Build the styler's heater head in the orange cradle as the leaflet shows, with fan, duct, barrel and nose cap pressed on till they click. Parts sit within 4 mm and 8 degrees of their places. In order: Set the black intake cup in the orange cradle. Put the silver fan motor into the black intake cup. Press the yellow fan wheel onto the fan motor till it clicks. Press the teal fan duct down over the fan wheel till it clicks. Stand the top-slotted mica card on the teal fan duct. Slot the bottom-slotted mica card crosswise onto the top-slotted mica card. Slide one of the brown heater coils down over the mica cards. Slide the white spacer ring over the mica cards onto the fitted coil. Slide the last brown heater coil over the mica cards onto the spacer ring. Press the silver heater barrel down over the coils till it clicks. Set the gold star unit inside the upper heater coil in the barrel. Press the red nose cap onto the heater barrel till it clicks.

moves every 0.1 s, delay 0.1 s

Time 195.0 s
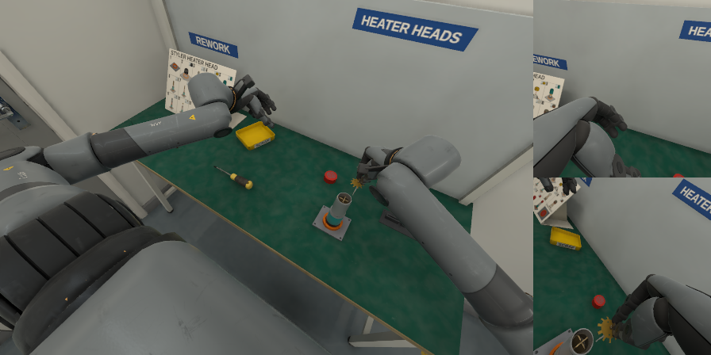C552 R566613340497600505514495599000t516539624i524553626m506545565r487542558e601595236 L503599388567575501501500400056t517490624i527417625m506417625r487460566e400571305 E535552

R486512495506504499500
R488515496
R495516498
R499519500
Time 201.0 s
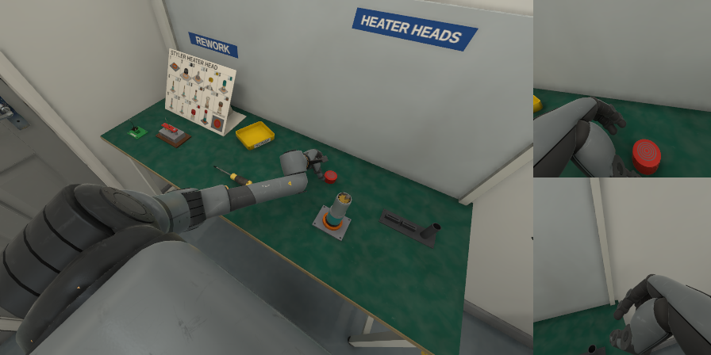C552 R644600292475575561593500538005t517531624i525562625m506544575r487540567e596601178 L554662388558581498495501400070t517496624i527410625m506410625r487460566e453608312 E535552

R504499497
R501500500500500500500
hold
R499500500
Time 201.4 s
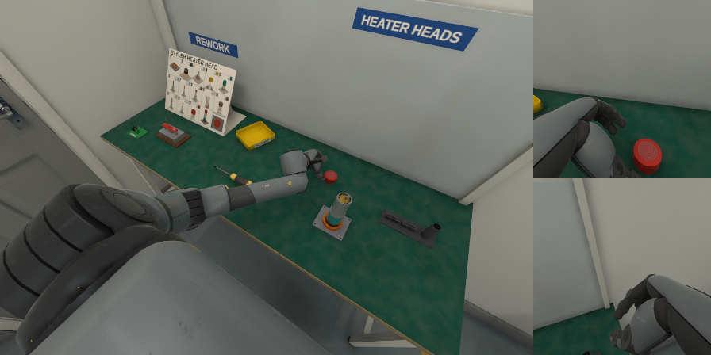C552 R646599290476574563593500536005t517531624i525562625m506544575r487540567e596601177 L553662388557582498494501400070t517496624i527410625m506410625r487460566e453608312 E535552

hold
hold
R499500501
hold
hold
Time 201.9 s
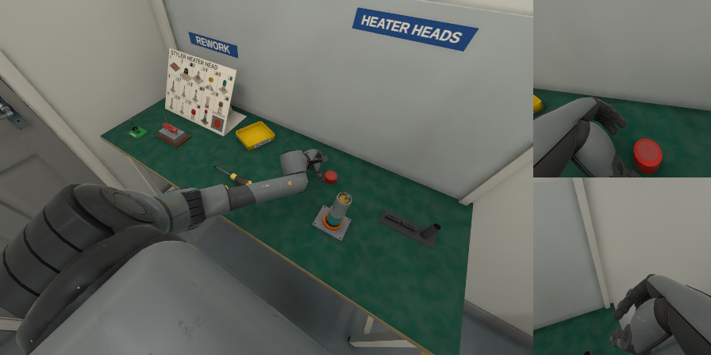C552 R646599290476574562593500536005t517531624i525562625m506544575r487540567e595601177 L553662388557582498495501400070t517496624i527410625m506410625r487460566e453608312 E535552

hold
L514510501
L527519501
L528521500
L520519499
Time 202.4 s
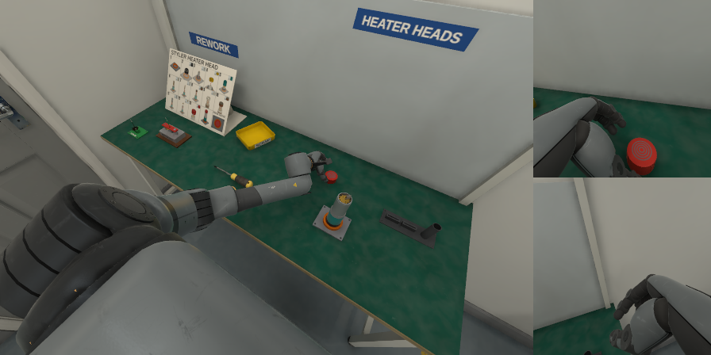C552 R646599290476574562593500536005t517531624i525562625m506544575r487540567e596601177 L561668389557582497494501400070t517496624i527410625m506410625r487460566e464609311 E535552

L511514499
L505508499
L501504499
hold
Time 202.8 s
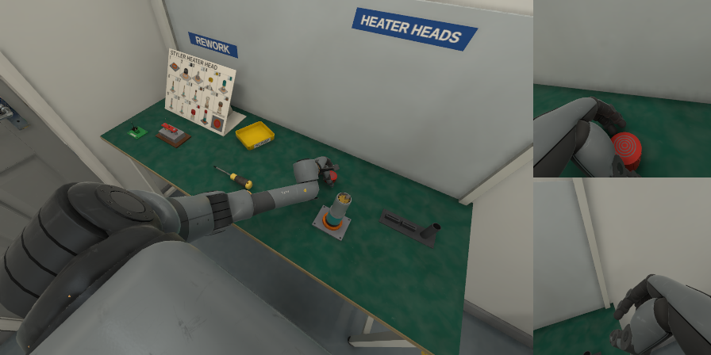C552 R646599290476574562593500536005t517531624i525562625m506544575r487540567e596601177 L565673388557582497494501400070t517496624i527410625m506410625r487460566e469609310 E535552

hold
hold
Lt500494500i500505500m500506500
Lt500489500i499510500m500511500
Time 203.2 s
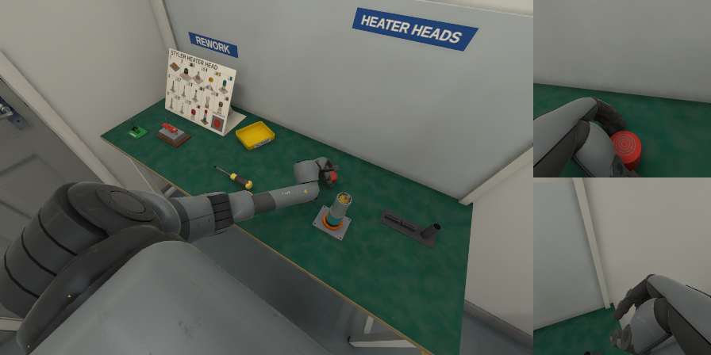C552 R646599290476574562593500536005t517531624i525562625m506544575r487540567e595601177 L565673388557582498494501400069t517496624i527410625m506411625r487460566e469609310 E535552

Lt500488500i499511500m500512500
Lt500489500i499511500m500512500
Lt500490500i499511500m500505500
Lt500503500i499505500m500500499
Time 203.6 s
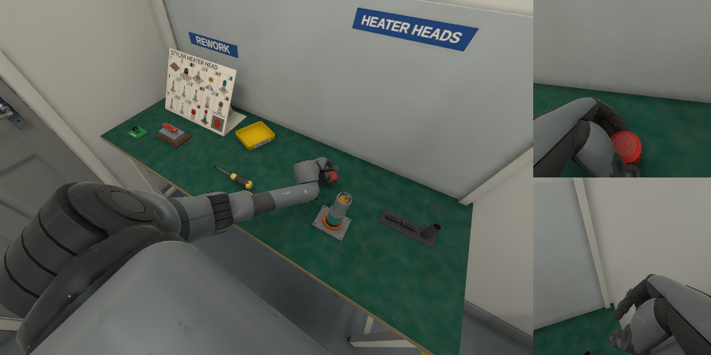C552 R646599290476574562593500536005t517531624i525562625m506544575r487540567e595601177 L565673388557582498494501400046t517485624i526423625m506423625r487460566e469609310 E535552

Lt501490498i500504499m500506498r500500499
Lt502476495i499510497m500512496r500500497
Lt503465490i499514496m500516495
Lt503467491i499515496r500500497
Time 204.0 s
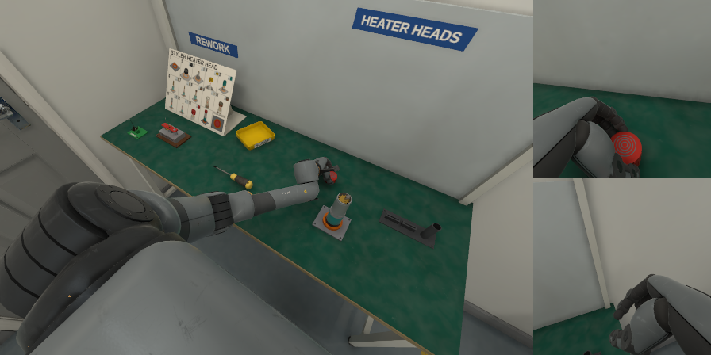C552 R646599290476574562593500536005t517531624i525562625m506544575r487540567e595601177 L565673388557582498494501400043t517484623i526425624m506424624r487460565e469609310 E535552

Lt503466491i499517497m500518495r500500497
Lr500500497
Lr500500497
hold
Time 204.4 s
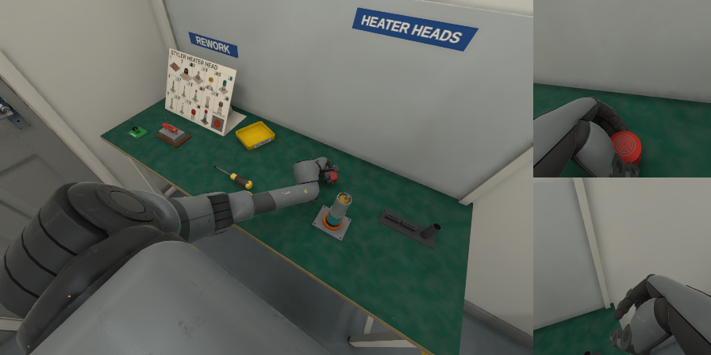C552 R646599290476574562593500536005t517531624i525562625m506544575r487540567e595601177 L565673388557582498494501400042t517484623i526425625m506425624r487460561e469609310 E535552

Lr500499497
L499494500
L498482498
L494470489501504499500r500499499
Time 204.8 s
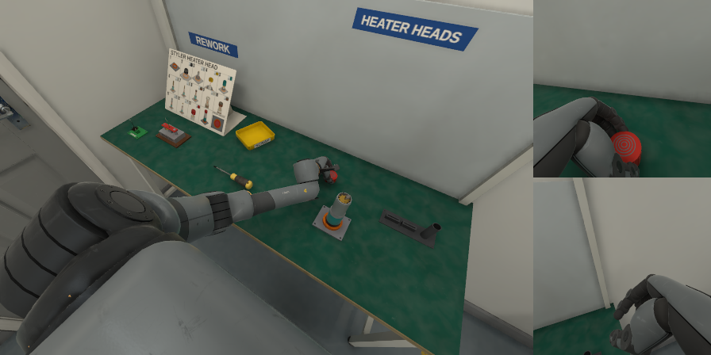C552 R646599290476574562593500536005t517531624i525562625m506544575r487540567e595601177 L564670388557582498494501400042t517484623i526425625m506425624r487459558e467609310 E535552

L486463476501510499500e452495509
L480459466500514500500
L477458460499516500500
L478458459499516500500
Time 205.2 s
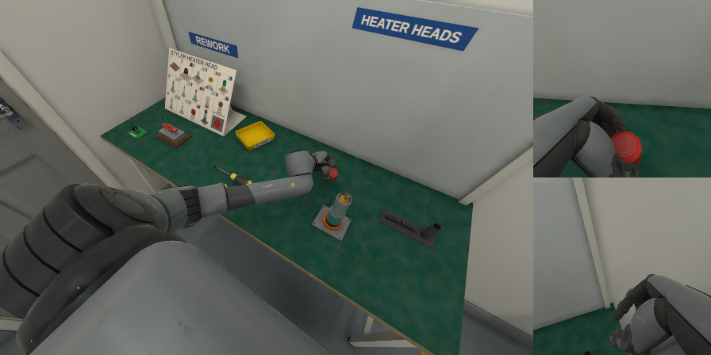C552 R646599290476574562593500536005t517531624i525562625m506544575r487540567e596601177 L557653375557581489477502403042t517484623i526425625m506425624r487458557e445605314 E535552

L479458460500516501500
L479457460500517501500
L479457460499517500500e459460513
L481462464499515500500e466460511
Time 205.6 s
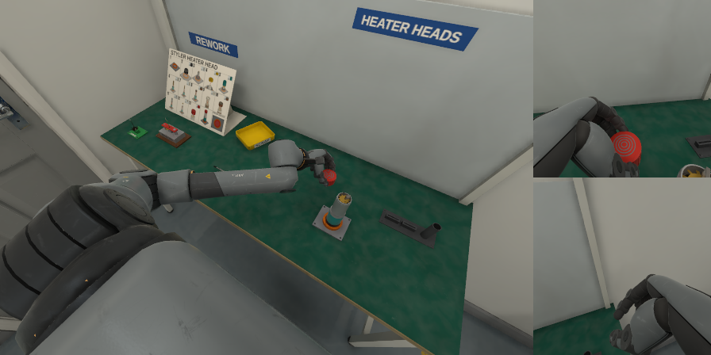C552 R646599290476574562593500536005t517531624i525562625m506544575r487540567e595601177 L548634357552582476455502411042t517484623i526425625m506425624r487458557e426592317 E535552

L484471472499511500500
L490481483499507500500
L497492493499504500500
hold
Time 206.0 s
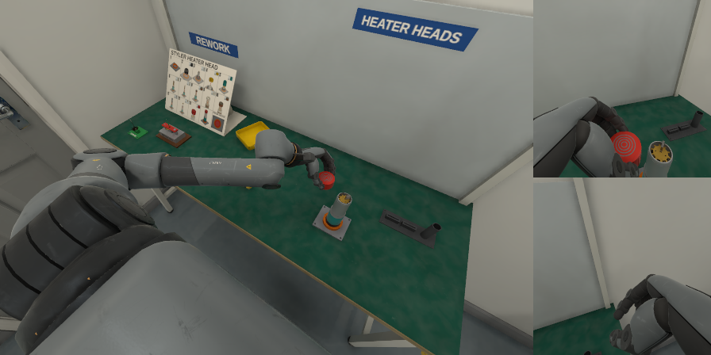C552 R646599290476574563593500536005t517531624i525562625m506544575r487540567e596601177 L544626349549582470446502416042t517484623i526425625m506425624r487458557e419583319 E535552

hold
hold
hold
hold
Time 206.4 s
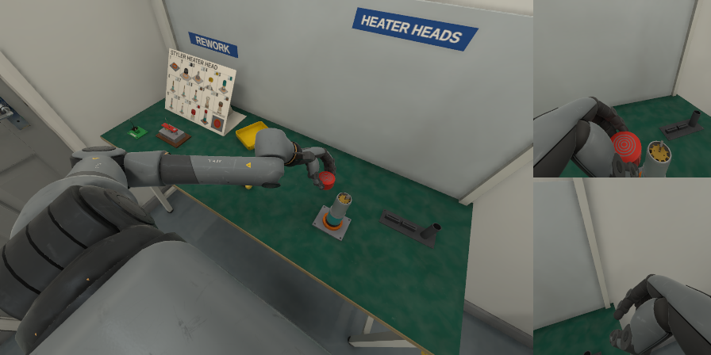C552 R646599290476574562593500536005t517531624i525562625m506544575r487540567e596601177 L544626349549582469445501416042t517484623i526425625m506425624r487458557e419583319 E535552

L499499500
hold
hold
hold
L512501493501500501500
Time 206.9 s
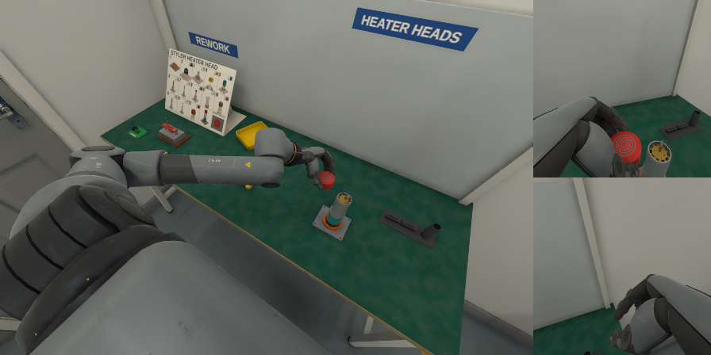C552 R646599290476574562593500536005t517531624i525562625m506544575r487540567e595601177 L543625349549582469445501416042t517484623i526425625m506425624r487458557e419583319 E535552

L524502485
L529502481501500502500
L528502482502500502500
L522504486
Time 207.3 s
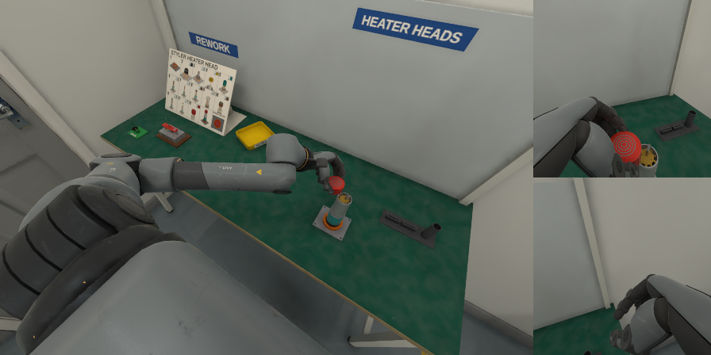C552 R646599290476574562593500536005t517531624i525562625m506544575r487540567e595601177 L553626343547583470445501416042t517484623i526425625m506425624r487458557e429591320 E535552

L514508491501500501500
L506511496
L502512499
L500510499
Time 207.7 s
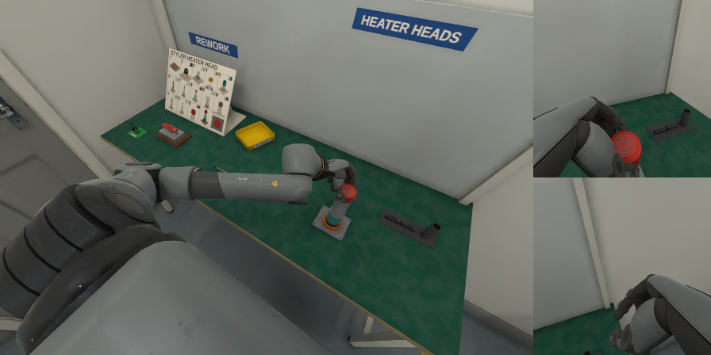C552 R646599290476574562593500536005t517531624i525562625m506544575r487540567e596601177 L559630340546584472445502416042t517484623i526425625m506425624r487458557e433596319 E535552

L499507500
hold
hold
hold
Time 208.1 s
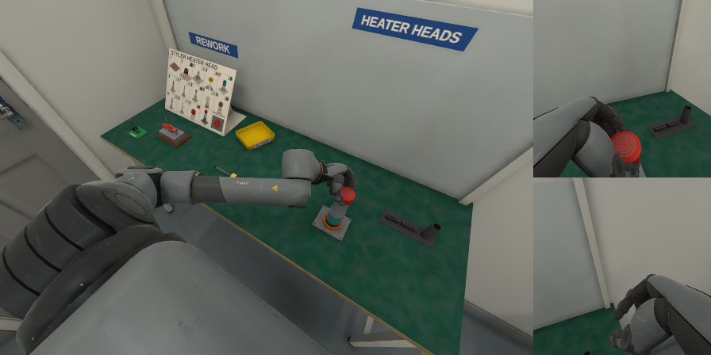C552 R646599290476574562593500536005t517531624i525562625m506544575r487540567e595601177 L558633340546584472445502416042t517484623i526425625m506425624r487458557e433596318 E535552

L500501500t505456484i498522494m500523492r500499499
L500503500t505454483i498523494m500524491
L500505500t505454482
L500506500
L500508500e500501500
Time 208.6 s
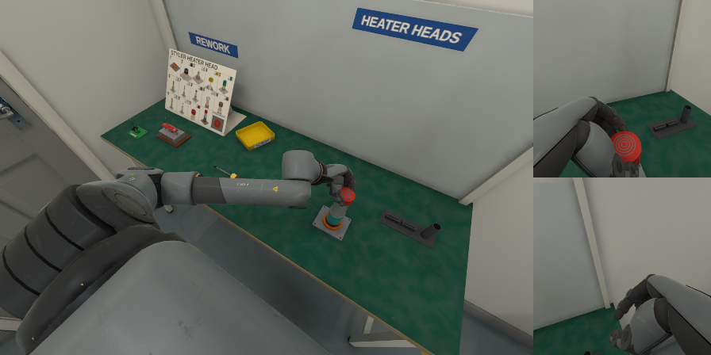C552 R646599290476574563593500536005t517531624i525562625m506544575r487540567e596601178 L559634340546584472445502417041t517483623i526425625m506425624r486457556e433597318 E535552

L500510500e500501499
L499512501e500503498
L499513501e500504497
L499515501e500505496
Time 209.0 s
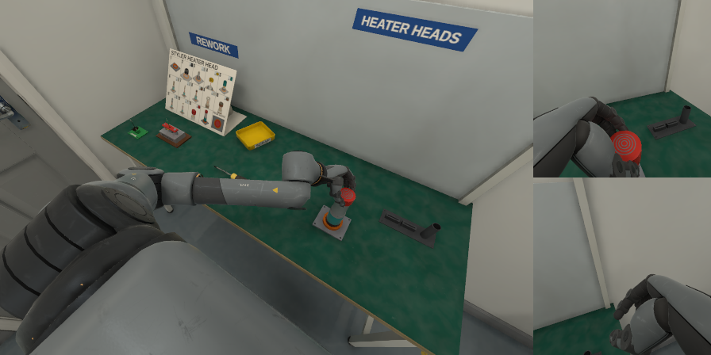C552 R646599290476574563593500536005t517531624i525562625m506544575r487540567e596601178 L559634340547584472445503417041t518483623i526425625m506425624r486457556e434597319 E535552

L499517501e501505495
R501501502 L499520501e501505495
L499522501499499502500e501506495
L499523501i498524493
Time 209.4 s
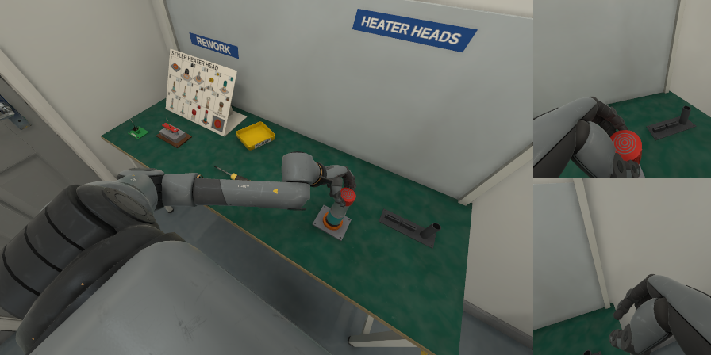C552 R646599291476574563593500536005t517531624i525562625m506544575r487540567e596601178 L560635341548583472445504417041t519483623i526425625m506426624r486457556e434597319 E535552

L499524501
hold
L502502503500500500500
R502502503 L502498503500500500500
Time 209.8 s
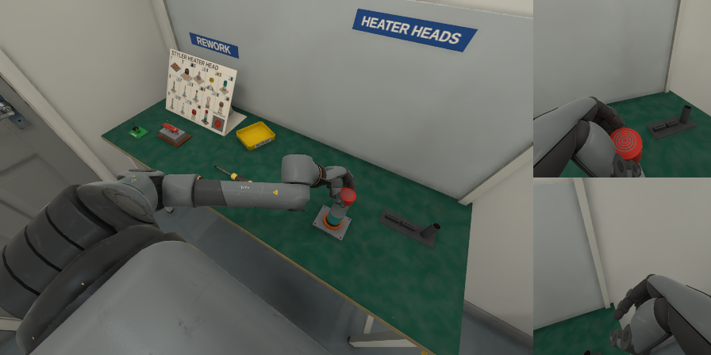C552 R646599290476574563593500536005t517531624i525562625m506544575r487540567e596601178 L559635341548583472444504417041t519483623i526425624m506426623r486457556e433597318 E535552

hold
hold
hold
hold
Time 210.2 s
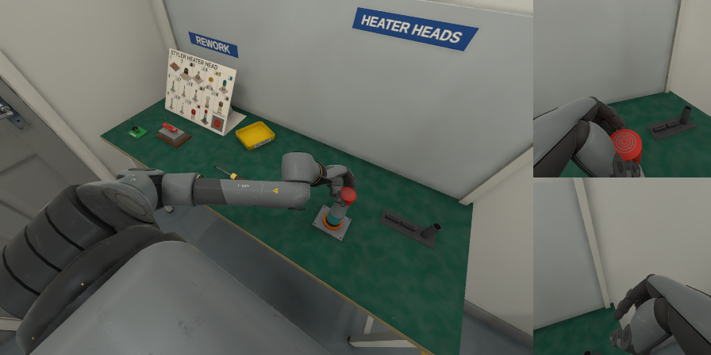C552 R646599290476574563593500536005t517531624i525562625m506544575r487540567e596601178 L559635340548583472445504417041t519483623i526425624m506426624r486457556e433597318 E535552

hold
L501500501t502466490i499517496m500516495
L501499501t500490499i500505499m500505499
Lt500501500i500499500m500499500
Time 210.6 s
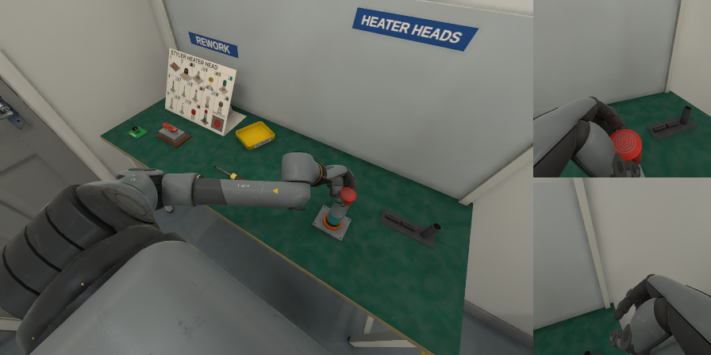C552 R646599290476574562593500536005t517531624i525562625m506544575r487540567e595601177 L559635340547583472445504417042t519485623i526425625m506426624r486457556e433597318 E535552

Lt500501500i500498500
L500499500t500501500i500498500m500498500
L499498500t500501500i500498500m500498500
L496490502t500505499i501494500m500493500r500501502
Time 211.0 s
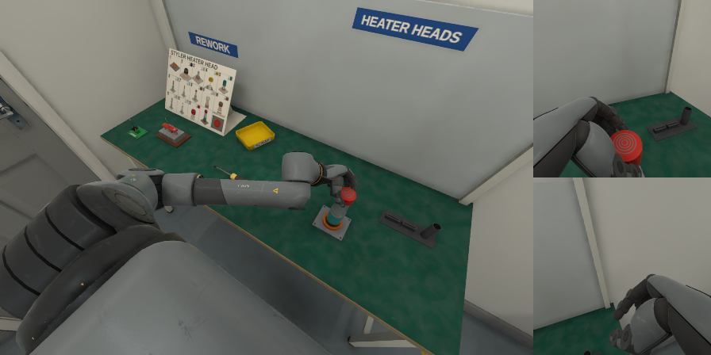C552 R646599290476574562593500536005t517531624i525562625m506544575r487540567e595601177 L559634340548583472445504417048t519488624i526423625m506424624r486457556e433597318 E535552

L492480505t499509499i501490500m500489500r500502506
L485471510t498507500i501493500m500492501r500503506
L479466514t498502501m500497501r500502506
L475465516t499498501r500501505e476464511
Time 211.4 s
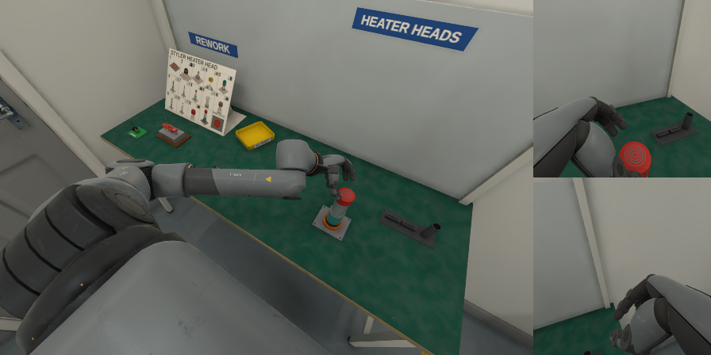C552 R646599290476574562593500536005t517531624i525562625m506544575r487540567e595601177 L553623344548583472445504417064t517495623i527414625m506414625r487460563e427589321 E535552

L475466515
L480472512t500498500
L486480509
L493490505
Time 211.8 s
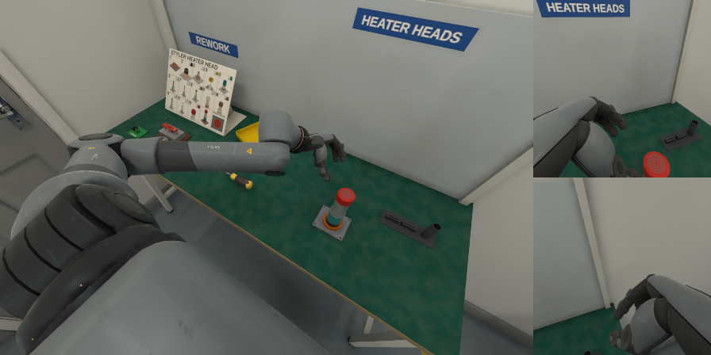C552 R646599290476574563593500536005t517531624i525562625m506544575r487540567e596601177 L545610350548583472445504417061t517492624i527414625m506415625r487460566e419576323 E535552

L498497502r500500501
hold
hold
hold
